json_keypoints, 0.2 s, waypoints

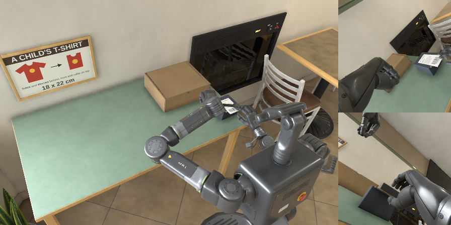R 476 -242 87, 96 0 -29, 29 0 96, 31, tips 15 24 124, 21 70 125, 4 70 125, -13 71 122, -27 72 109. L 509 -34 221, 32 -19 -93, -80 47 -37, 0, tips 15 -42 124, 22 -52 126, 4 -50 125, -13 -51 122, -27 -53 109. Base. Camera -226 684 1157, 59 -38 -71, -51 -86 4
{"right": {"points": [360.9, -242.0, 122.3, 468.3, -241.7, 62.9, 483.2, -241.9, 112.0], "thumb": [14.5, 23.7, 124.3], "index": [20.8, 69.9, 125.4], "middle": [4.0, 70.1, 125.4], "ring": [-12.6, 70.6, 121.9], "little": [-27.4, 72.3, 109.2]}, "left": {"points": [470.8, -11.7, 332.6, 500.8, -29.6, 217.4, 516.8, -39.0, 224.7], "thumb": [14.7, -42.4, 124.3], "index": [21.6, -52.0, 125.7], "middle": [4.2, -50.5, 125.1], "ring": [-12.7, -50.9, 121.8], "little": [-27.3, -53.2, 109.4]}, "base": [0.0, 0.0, 0.000]}

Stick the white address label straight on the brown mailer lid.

{"right": {"points": [367.3, -240.9, 108.2, 475.7, -241.7, 50.8, 489.7, -242.0, 100.2], "thumb": [14.7, 24.2, 124.3], "middle": [4.1, 69.5, 125.4], "little": [-27.5, 71.9, 109.2]}, "left": {"points": [470.8, -11.7, 332.9, 500.7, -29.7, 217.6, 516.8, -39.1, 225.0], "thumb": [15.0, -46.3, 123.2], "index": [21.2, -48.7, 124.5], "middle": [4.3, -49.6, 124.7], "little": [-27.3, -53.1, 109.4]}, "base": [0.1, 0.0, 0.000]}
